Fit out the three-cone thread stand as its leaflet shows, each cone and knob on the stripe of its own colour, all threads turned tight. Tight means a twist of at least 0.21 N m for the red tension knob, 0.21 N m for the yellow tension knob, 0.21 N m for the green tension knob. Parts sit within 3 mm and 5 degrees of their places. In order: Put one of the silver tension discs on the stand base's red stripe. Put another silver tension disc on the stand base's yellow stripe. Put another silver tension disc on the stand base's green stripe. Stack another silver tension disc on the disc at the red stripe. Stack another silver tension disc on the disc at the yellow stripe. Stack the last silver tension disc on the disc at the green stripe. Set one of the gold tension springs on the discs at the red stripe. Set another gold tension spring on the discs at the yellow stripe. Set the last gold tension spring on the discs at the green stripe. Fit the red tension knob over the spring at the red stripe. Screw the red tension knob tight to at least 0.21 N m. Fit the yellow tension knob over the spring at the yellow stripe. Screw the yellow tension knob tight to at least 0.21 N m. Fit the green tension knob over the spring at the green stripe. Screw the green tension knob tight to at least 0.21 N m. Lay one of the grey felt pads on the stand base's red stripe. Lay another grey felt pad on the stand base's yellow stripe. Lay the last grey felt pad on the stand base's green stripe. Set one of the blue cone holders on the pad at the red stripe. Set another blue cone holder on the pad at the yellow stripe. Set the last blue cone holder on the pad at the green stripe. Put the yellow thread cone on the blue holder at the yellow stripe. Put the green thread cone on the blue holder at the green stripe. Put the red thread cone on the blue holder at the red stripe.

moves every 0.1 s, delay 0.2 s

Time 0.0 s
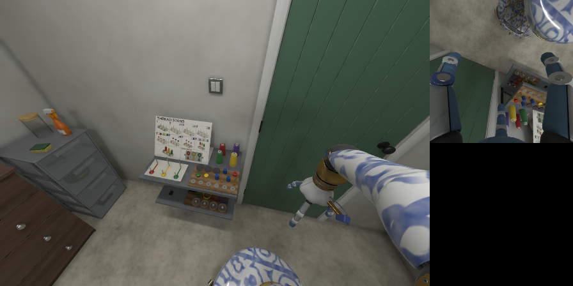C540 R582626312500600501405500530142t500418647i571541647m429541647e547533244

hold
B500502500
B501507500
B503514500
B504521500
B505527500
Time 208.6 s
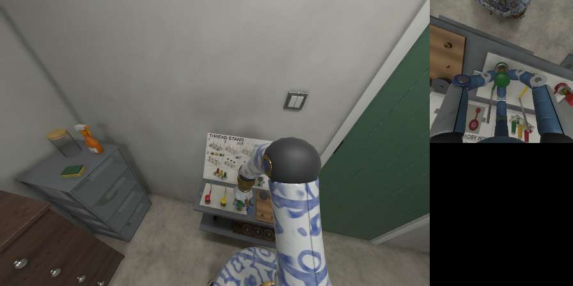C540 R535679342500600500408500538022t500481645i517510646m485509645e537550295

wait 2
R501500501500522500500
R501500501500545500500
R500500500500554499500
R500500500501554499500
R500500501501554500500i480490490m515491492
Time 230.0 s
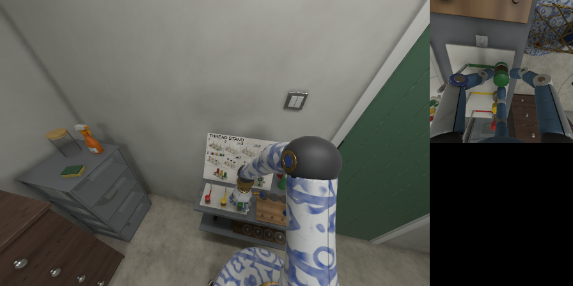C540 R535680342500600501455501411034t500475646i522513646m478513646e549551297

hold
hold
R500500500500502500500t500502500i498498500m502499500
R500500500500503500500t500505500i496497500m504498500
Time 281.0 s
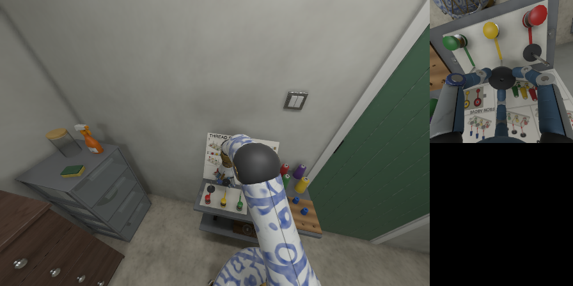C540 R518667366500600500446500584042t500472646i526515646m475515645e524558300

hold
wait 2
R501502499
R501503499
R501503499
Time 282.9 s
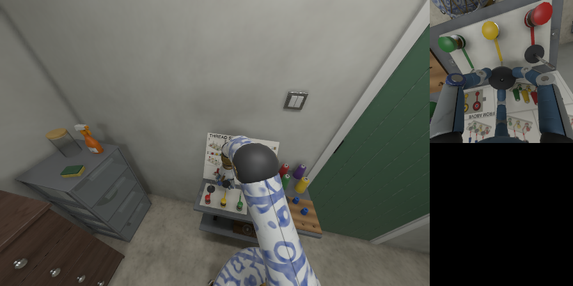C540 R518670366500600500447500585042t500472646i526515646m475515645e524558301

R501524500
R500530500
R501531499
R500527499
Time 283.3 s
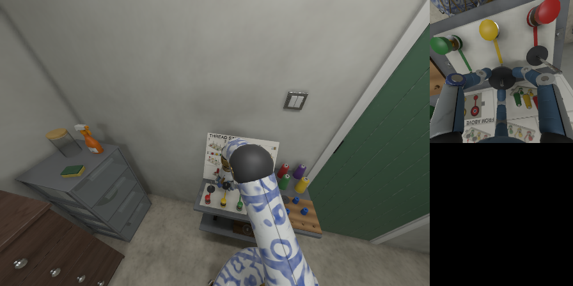C540 R518677366500600500447500585042t500472646i526515646m475515645e522563305

R500519500
R500511500
hold
hold
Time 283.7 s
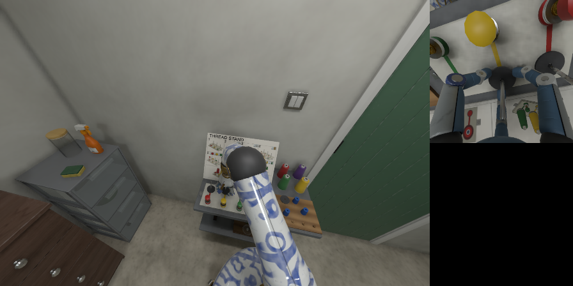C540 R518688366500600500446500584042t500472646i526515646m475515645e521568309

hold
Rt500509497i488493495m511494496
R500500500500499500500t500503499i496497499m504498499
Rt500499500i501500500m499500500
R500498500500499500500t500499500i501501500m499501500
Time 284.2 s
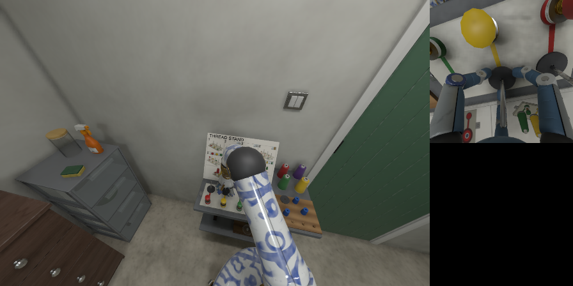C540 R518688366500600500446500584043t500472646i526515646m475515646e521568309

R500492499t500498500i501501500m499501500
R502484496t500498500i501501500m498501500
R506474486t500494500i504502500m495503500
R511469474i504502500
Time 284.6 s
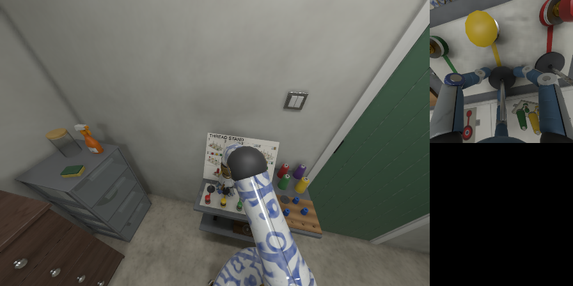C540 R518685365500600500445500584047t500469646i528516646m473516646e522565307

R518469467500501499500t500496500
R524472465499502499500t500498500
R533478469499502500500
R541486475
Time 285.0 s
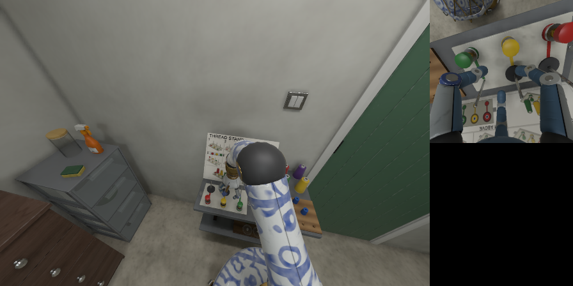C540 R526672353500600501447499585057t500464646i532518646m468519646e527552295

R547494485499502500500
R550501495m500500501e518499502
R551506502499502500500e517504510
R551508505
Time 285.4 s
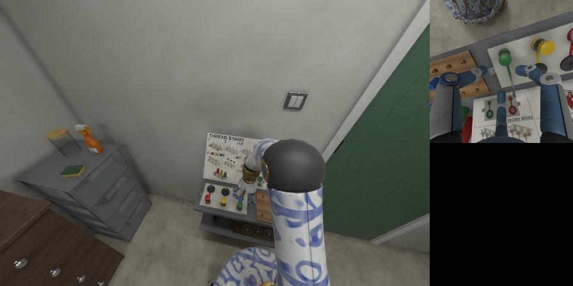C540 R545669346500600500449499586058t500463646i532518646m468519646e536547291

R551508507500502499500
R551508507
R550507507500502500500
R550508507
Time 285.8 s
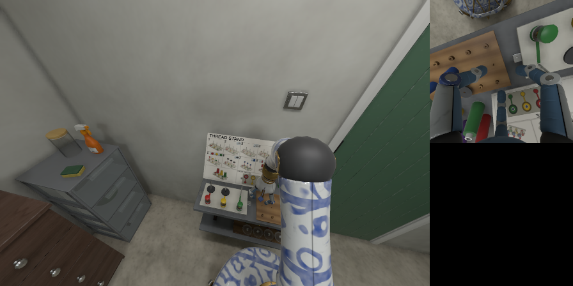C540 R568672348500600500451500587058t500463646i532518646m468519647e546551297

R551508508501502499500
R550508508501502499500
R545508507
R539508506
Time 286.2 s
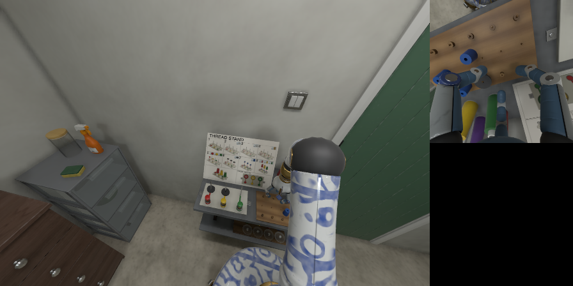C540 R590676352500600500453500588058t500463646i532518646m468519647e558557303

R525508504
R511507502
hold
R500501500500501500500
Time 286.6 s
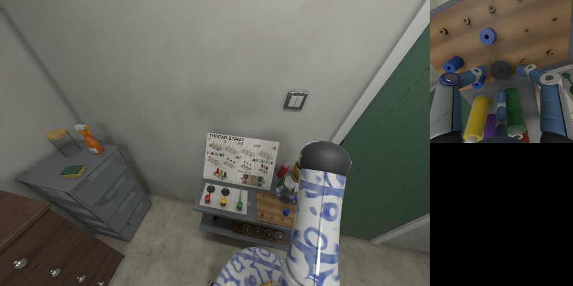C540 R601679353500600500453500588058t500463646i532518646m468519647e565561306

hold
hold
hold
R500505500e497503504
R500512500
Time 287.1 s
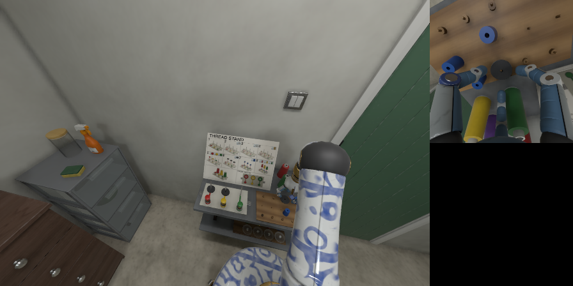C540 R601679353500600500454500589058t500463646i532518646m468519647e565562306

R501517500
R501518500
R500514500
R500509499
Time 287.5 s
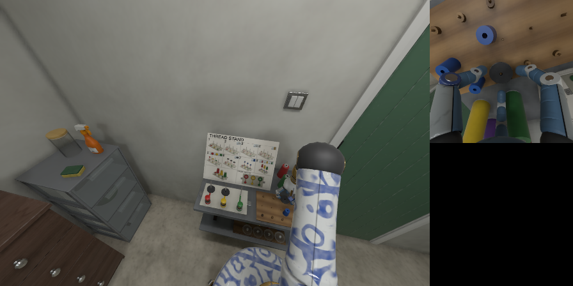C540 R602685354500600500454500589058t500463646i532518646m468519647e566566310

R500504499
hold
hold
hold
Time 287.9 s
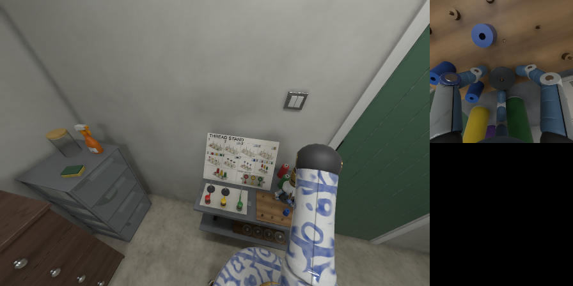C540 R602689353500600500454500589058t500463646i532518646m468519647e566567310

Rt500505500i496498500m505497500
hold
Rt500505500m505497500
Rt500505500i496498500m505497500
Rt500505500i496498500m505497500
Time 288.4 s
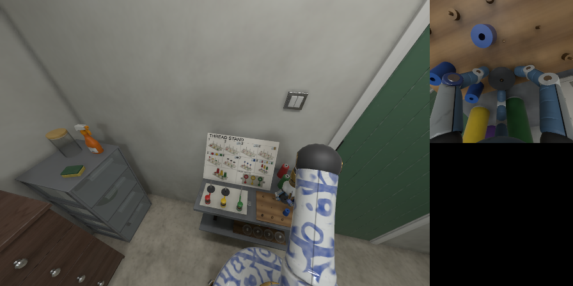C540 R602689353500600500454500589049t500468646i529517646m472516647e566567310

Rt500505500m505497500
Rt500502499i497498499m504497498
Rt500507497i490494496m511493495
Rt500512495i484491494m517490492
Rt500513495i484491493
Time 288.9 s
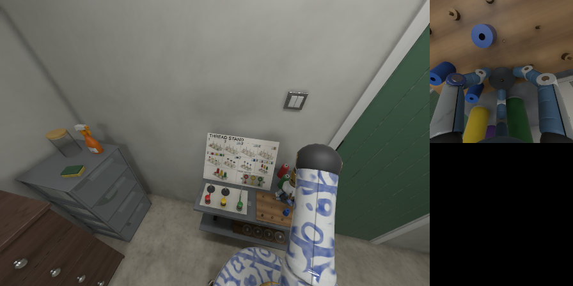C540 R602689353500600500454500589044t500470647i527516647m475515647e566567310

R500497500i484492494
R500492500
R495486499m517490493
R486481498500499500500
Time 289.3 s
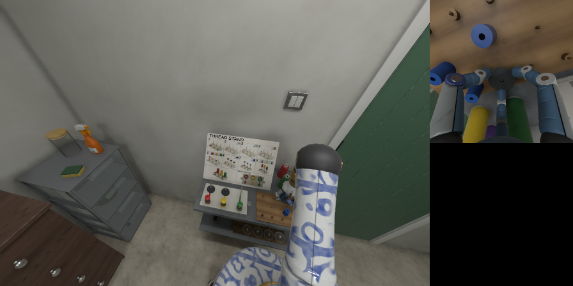C540 R602688353500600500454500589042t500472646i526514646m475515646e566566310

R475477497
R465475496500498500500
R459476498
R456480502499498500500
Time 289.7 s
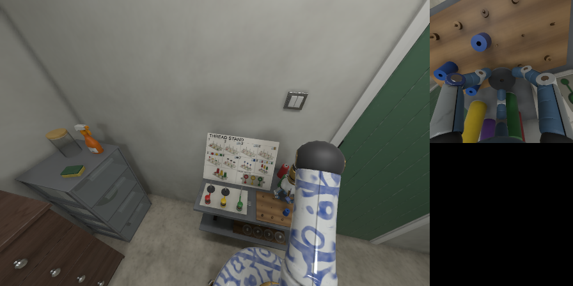C540 R594679352500600500453500588042t500472646i526514646m475515646e559558304

R454482505499498500500
R454482506500498500500i484494494
R454483506500498500500
R454485507499498501500e476495492
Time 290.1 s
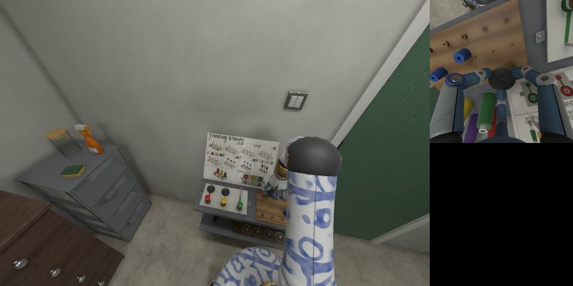C540 R574670353501600500450500587042t500472646i526514646m475515646e548552298

R454489510500498501500
R453495512500498500500
R457500512500498500500
R464503512
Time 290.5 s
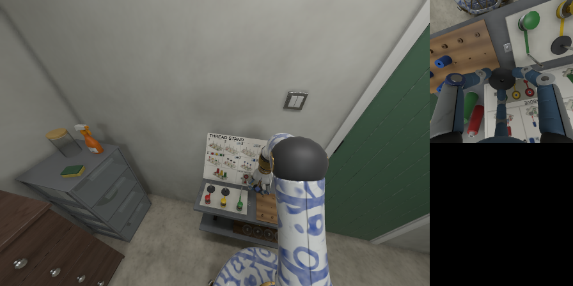C540 R554664357500600500448500585042t500472646i526515646m475515647e538551296

R475505508500499501500
R487506504
R496505502
hold
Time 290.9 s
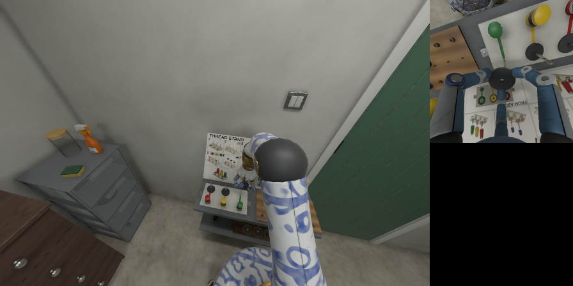C540 R540666361500600500446500584042t500472646i526515646m475515647e533553298

hold
hold
hold
hold
R500500499
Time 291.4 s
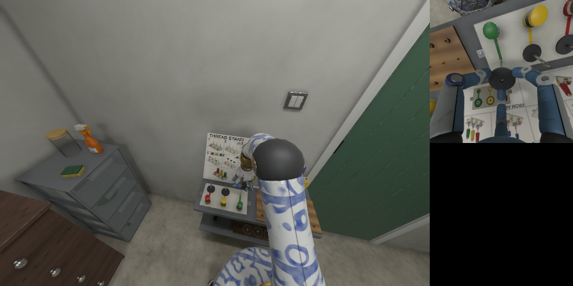C540 R540667362500600500446500584042t500472646i526515646m475515647e533553299

R500501498
R500502498
R500502499
R500502499
R500502500
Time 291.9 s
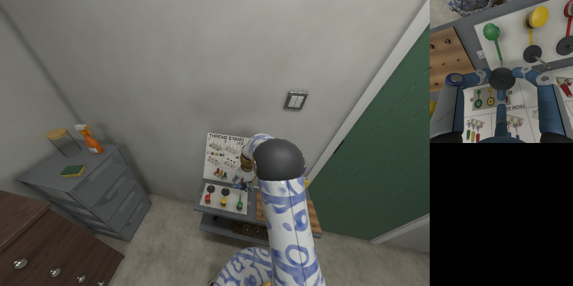C540 R540668361500600500446500584042t500472646i526515646m475515647e533553299

hold
R501501500
R501502500
R500503500
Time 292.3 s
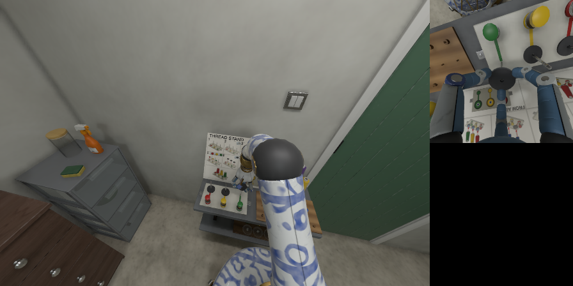C540 R540668361500600500446500584042t500472646i526515646m475515647e533554299

hold
R500501499
hold
hold
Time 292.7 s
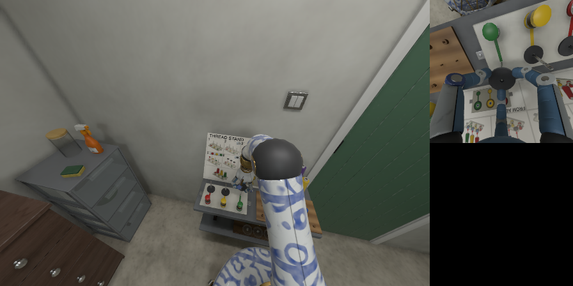C540 R540669361500600500446500584042t500472646i526515646m475515647e533554300

hold
R500506500
R500514500
R500524500
R500530500
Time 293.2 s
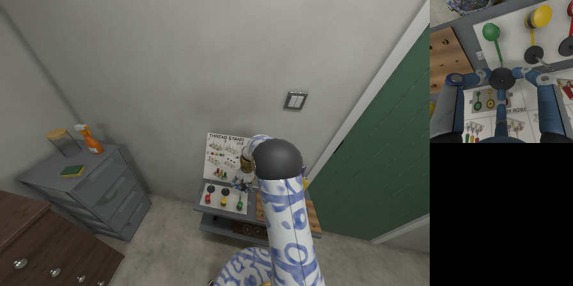C540 R540671361500600500446500584042t500472646i526515646m475515647e533555301

R500531500
R500527500
R500519499
R501511499
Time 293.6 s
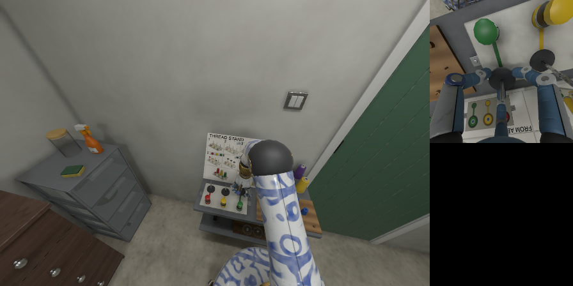C540 R540684361500600500446500584042t500472646i526515646m475515647e533562308

R500504500
hold
hold
Rt500509497i488495496m513492495
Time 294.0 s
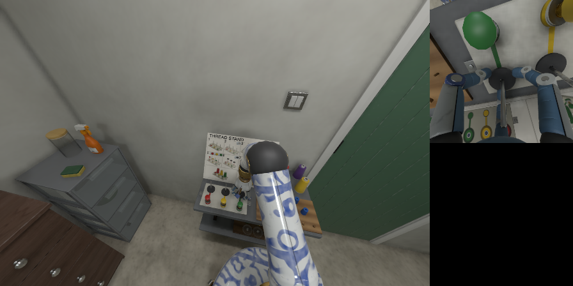C540 R540688361500600500446500584042t500472646i526515646m475514647e533563309

R500500500500499500500t500503499i496498499m505497499
Rt500499500i501500500m499500500
R500499500500499500500t500499500i501501500m499501500
R502493499t500498500i501501500m498501500
R505485496t500498500i502501500m498501500
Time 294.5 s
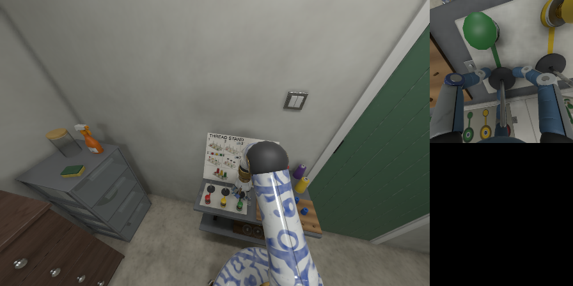C540 R540688361500600500445500584045t500470646i527516646m473515647e533563309

R515478490t500495500i505503500m495503500
R526476484t500495500i505503500e510481483
R536479481i503502500
R541484479t500498500i501500500
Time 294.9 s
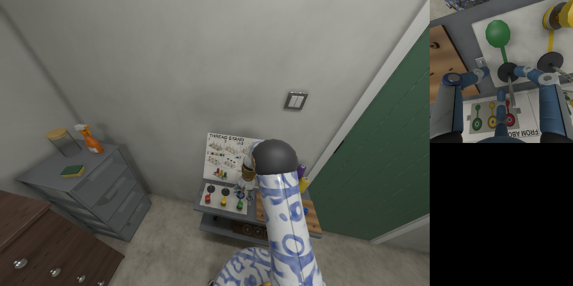C540 R546680357500600501445499583055t500466646i531518646m469518647e536557303

R545491479
R547497480499501500500
R547499481
R547499481
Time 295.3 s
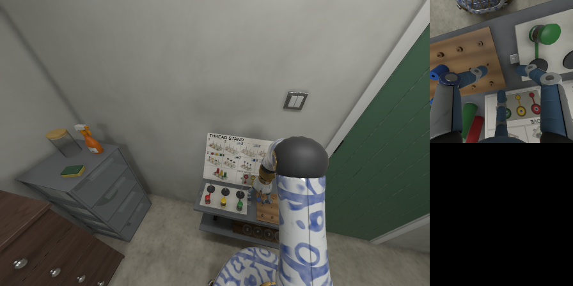C540 R565675348500600500445499584058t500464646i533519646m468518647e546551298

R547500481
R546501481
R542501482
R535502485
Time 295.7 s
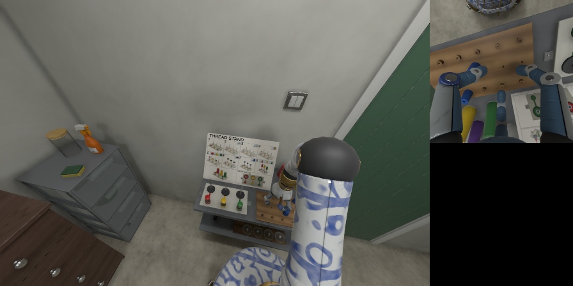C540 R586675340500600500446500584058t500464646i532518646m468519647e557550296

R522504491
R510506496
Re498503504
R500501500
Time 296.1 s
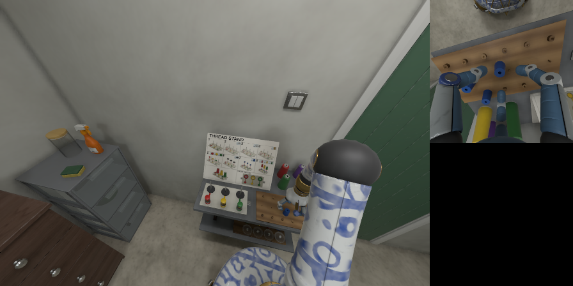C540 R596677335500600500446500584058t500464646i532518646m468519647e564552296

hold
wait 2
R500501500t500505500i496498500m506497499
R500503500t500510500i491495500m510494499
R500503500t500510501i490495501m510494500
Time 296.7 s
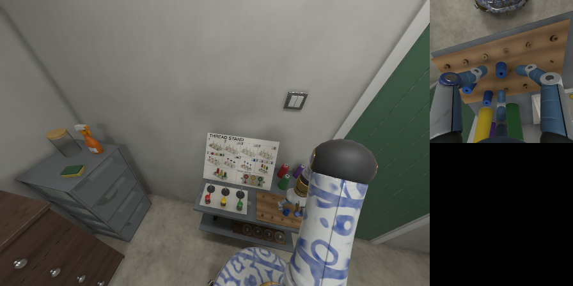C540 R596677335500600500446500584058t500464646i532518646m468518647e563552296

R500503500t500502499i497498499m503498499
R500503500t500506498i491495497m509495497
R500503500t500501500i499500500m501500500
R500503500t500506499i494496498m506497498
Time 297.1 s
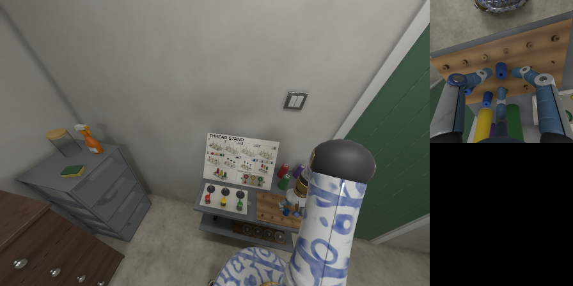C540 R596679335500600500446500584039t500472646i524514646m477513646e563553297

R500504500t500508498i490494497m509495497
R501506500t500499501i500500501m499500501
R501509500t500502499i496498499m503498499
R500511500t500495502i506504503m493504503
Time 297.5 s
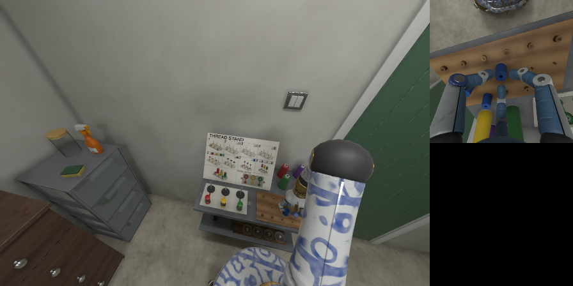C540 R596681335500600500446500584022t500480644i516509644m485509644e564554298

R500509500
R500505500m495503502
hold
hold
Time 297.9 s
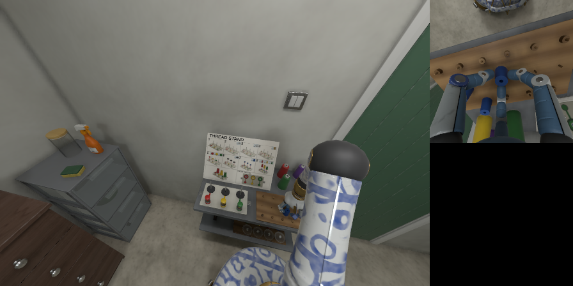C540 R596685335500600500446500584032t500476646i520512646m480512646e565556300

hold
Rt500505500i496497500m504498500
hold
Rt500505500i495497500m504498500
Rt500505500i495497500m504497500
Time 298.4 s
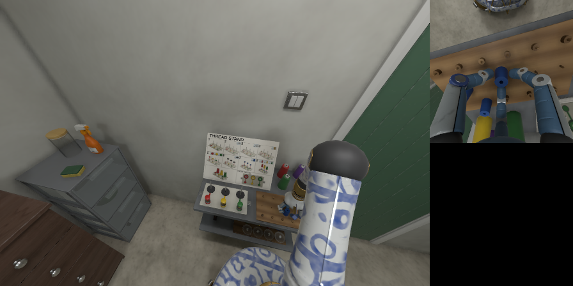C540 R596685335500600500446500584028t500479646i519511647m481511647e565556300

Rt500505500i495497500m504497500
Rt500505500i495497500m504497500
Rt500503498i495497497m504498497
Rt500508496i488493493m512493494
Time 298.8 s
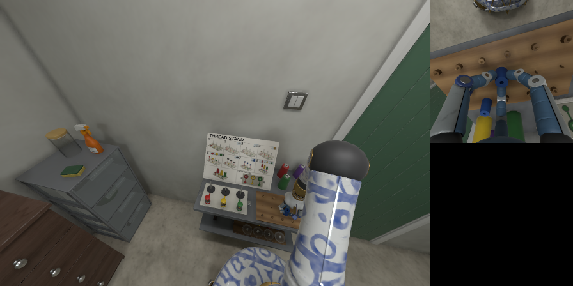C540 R596685335500600500446500584021t500482647i516509648m483510647e565556300

Rt500514492i481489488m518490489
Rt500515492i481489488m519489489
R500497500i481490489
R500491500t500513493
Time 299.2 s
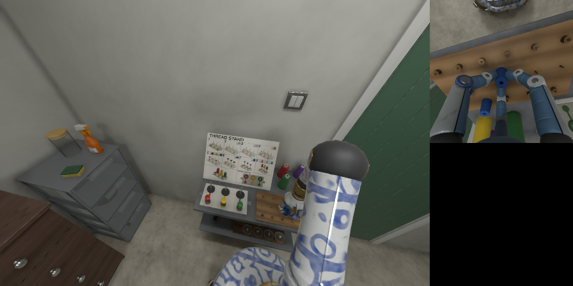C540 R596685335500600500446500584018t500483646i515508646m484509646e565556300

R494484502
R482479505
R470478509
R461477513
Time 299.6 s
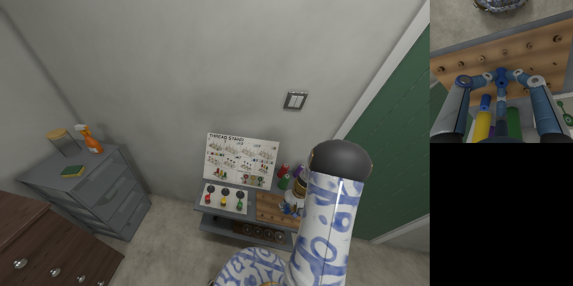C540 R593679336500600500446500584018t500484646i515508646m484509646e561552297

R455479515
R452481515500501500500
R451484515
R451488516
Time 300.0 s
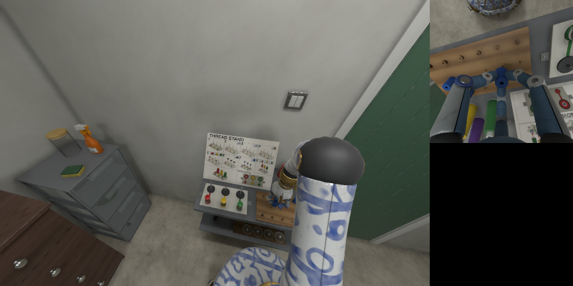C540 R574670342501600500446500584018t500484646i515508646m484509646e550547292

R450490516e475500499
R449492516
R450491516
R451488516
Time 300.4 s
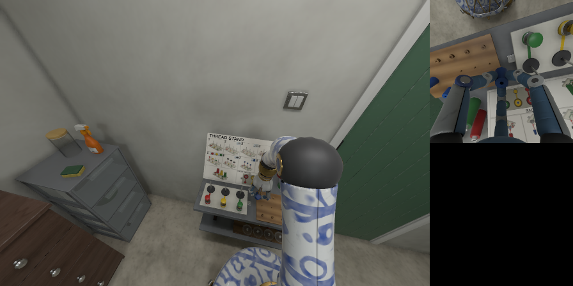C540 R552665349500600500447500584018t500484646i515508646m484509646e539547291

R452485517
R452483518t500513494i481491489
R453486519
R452490520
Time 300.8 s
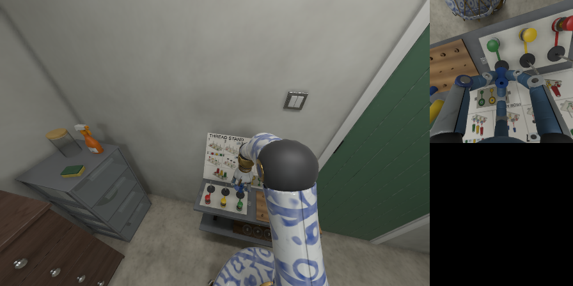C540 R531659357500600500447500585018t500484646i514508646m484509646e531548291

R451497520
R451503520
R454507519e475521514
R460509517
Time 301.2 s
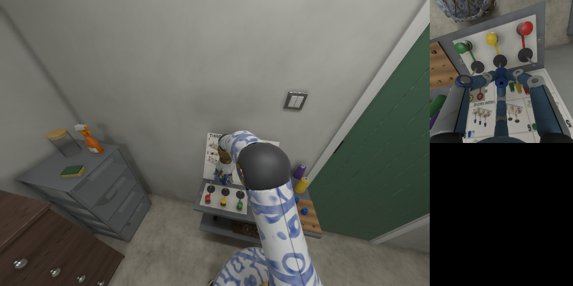C540 R509657365500600500446500584018t500484646i514508646m484509646e522554296

R471510512
R485509506
R495505502
R500502500
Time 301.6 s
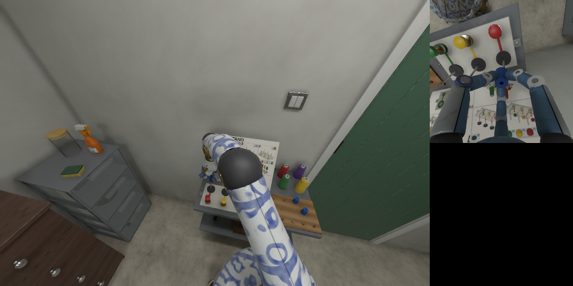C540 R496661370500600500446500584018t500484646i514508646m484509646e515562300

hold
hold
hold
hold
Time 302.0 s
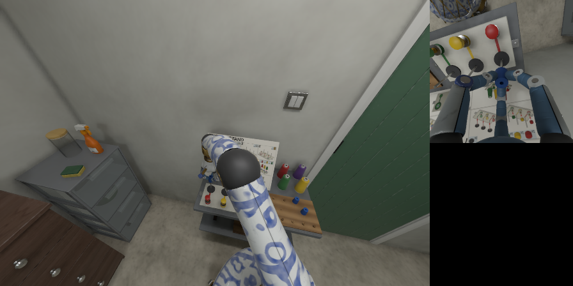C540 R496662371500600500446500584018t500484646i514508646m484509646e515562301

R500500500
R500501499
R500502499i481492489m518488489
R500502500
R500502500
R500502500
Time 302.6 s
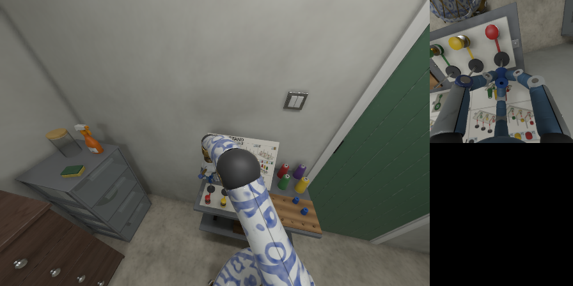C540 R496662370500600500446500584018t500483646i514508646m484509646e515562301

R500502500
R501502500m519490489
R501502500
R500502499
